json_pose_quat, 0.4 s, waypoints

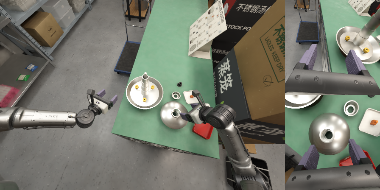R 404 -232 160, 36 30 -88, 64 -76 0, 74. L 469 206 166, 87 -38 -33, -40 -92 0, 72. Base. Camera 221 4 716, 43 3 -90, 6 -100 0
{"right": {"position": [0.404, -0.232, 0.160], "rotation": [0.083, -0.911, -0.333, -0.229], "gripper": 0.074}, "left": {"position": [0.469, 0.206, 0.166], "rotation": [0.119, 0.798, -0.163, 0.568], "gripper": 0.072}, "base": [0.000, 0.000, 0.000]}

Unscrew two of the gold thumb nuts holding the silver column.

{"right": {"position": [0.466, -0.176, 0.156], "rotation": [0.069, -0.899, -0.398, -0.171], "gripper": 0.034}, "left": {"position": [0.508, 0.157, 0.171], "rotation": [0.055, 0.907, -0.095, 0.406], "gripper": 0.033}}
